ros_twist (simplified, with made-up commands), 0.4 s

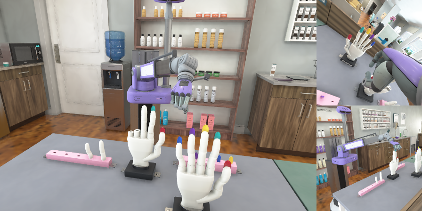R 799 188 1059, 18 -4 -98, 94 -29 19, 2, tips 18 32 104, 19 63 105, 7 36 87, -9 31 78, -18 32 70. Base. Camera 1468 64 1317, -95 3 -32, 2 100 3

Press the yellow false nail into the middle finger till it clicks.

twist: {linear: {x: -0.012, y: 0.194, z: -0.120}, angular: {x: -0.10, y: -0.30, z: -0.01}}
gripper: {position: 0.002}
thumb: {thumb_x: 0.000, thumb_y: 0.001, thumb_z: -0.002}
index: {index_x: 0.000, index_y: 0.002, index_z: 0.000}
middle: {middle_x: -0.002, middle_y: 0.000, middle_z: 0.000}
ring: {ring_x: 0.000, ring_y: 0.000, ring_z: 0.000}
little: {little_x: -0.001, little_y: 0.002, little_z: 0.001}
cmd_vel: {linear: {x: 0.000, y: 0.000}, angular: {z: 0.000}}
